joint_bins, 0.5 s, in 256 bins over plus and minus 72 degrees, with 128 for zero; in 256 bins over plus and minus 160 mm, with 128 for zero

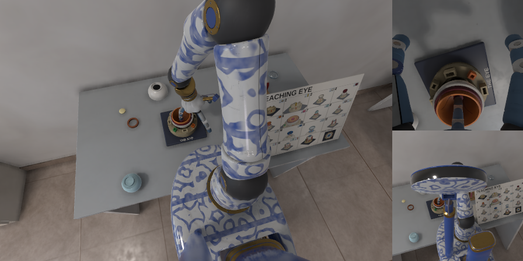R joints 0 26 15 129 -33 39 -90, 379 15 92, -7 -26 -96, -68 72 -14, 142, tips 0 -82 147, 71 40 147, -74 44 144. Torso joints 579. Base. Head -15 64. Camera -4 134 762, 43 -11 -90, -26 -97 0

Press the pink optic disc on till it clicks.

136 121 132 132 133 121 119 255 128 128 128 128 128 128 129 127 128 128 128 128 128 128 128
